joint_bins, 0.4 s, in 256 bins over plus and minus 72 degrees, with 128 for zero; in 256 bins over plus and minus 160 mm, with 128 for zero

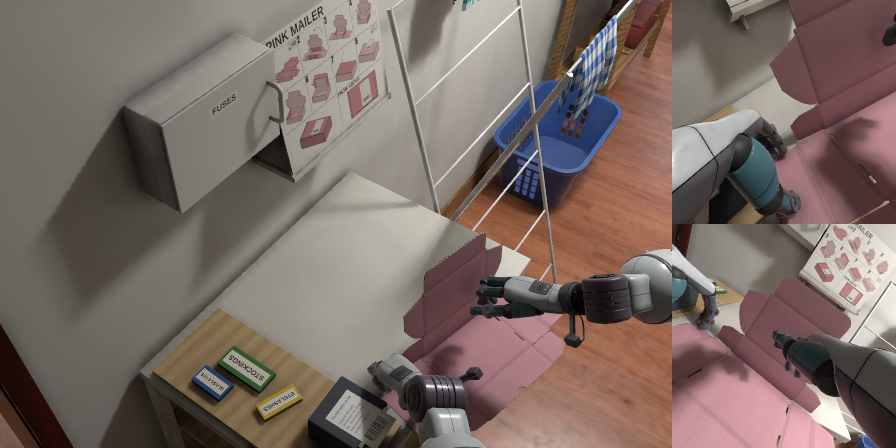R joints 19 38 -47 134 -13 -82 61, 478 -101 870, 23 -1 -97, 97 -5 23, 0, tips 84 118 98, 34 100 130, 7 105 137. L joints 29 46 -42 115 28 -56 39, 573 150 804, -1 -15 -99, -97 26 -3, 67, tips 21 -12 153, 30 -99 155, 5 -101 155. Torso joints 542. Base. Camera 249 826 2094, 41 -55 -73, -80 -60 0

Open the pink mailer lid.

116 122 122 107 84 141 156 0 128 128 128 128 128 128 128 128 128 128 128 128 128 128 128 128 139 128 128 128 128 127 128 128 127 128 128 128 128 128
